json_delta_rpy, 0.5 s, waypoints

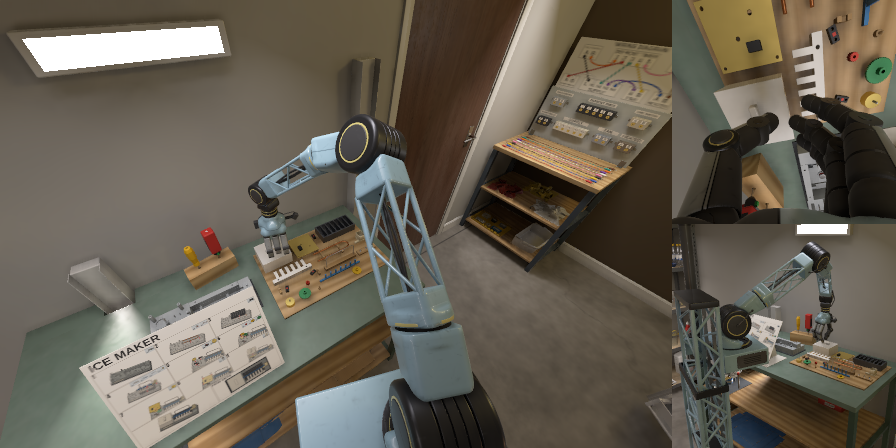R 765 249 133, -3 0 -100, -100 -6 3, 13, tips 0 -19 176, 30 31 178, 0 17 178, -30 31 178. Base. Camera 20 183 929, 71 -17 -69, -24 -97 0

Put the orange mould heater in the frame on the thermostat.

{"arm": {"position": {"x": 15.6, "y": -76.8, "z": -0.7}, "rotation": {"roll": -0.2, "pitch": 0.7, "yaw": 6.7}, "grip": 0.07, "thumb": {"thumb_x": 0.0, "thumb_y": 1.0, "thumb_z": 0.0}, "index": {"index_x": 0.0, "index_y": -10.1, "index_z": 0.1}, "middle": {"middle_x": 0.0, "middle_y": 1.0, "middle_z": 0.0}, "ring": {"ring_x": 0.0, "ring_y": -10.1, "ring_z": 0.1}}, "base": {"forward": -0.1, "left": 0.0, "turn_left": 0.0}}
